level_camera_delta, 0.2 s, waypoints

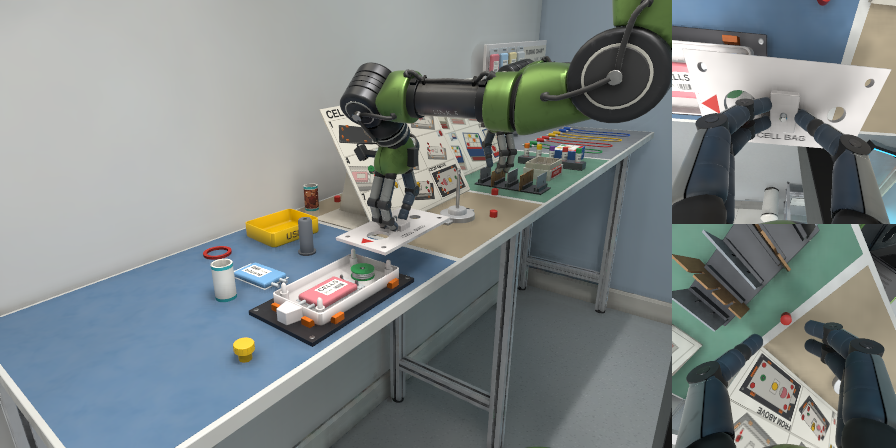R 406 318 1269, 0 100 0, 21 0 -98, 46, tips 0 -32 145, 12 31 146, -12 30 146. L 94 301 842, -1 100 0, 69 1 73, 24, tips 0 20 144, 12 -21 146, -12 -21 146. Base. Camera 1248, -2 34 94, 100 5 0

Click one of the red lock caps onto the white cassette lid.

R500500500500500500501t500500500i500499500m500500500 L453499449500499500485t500479492i500517494m500517494 B500500500
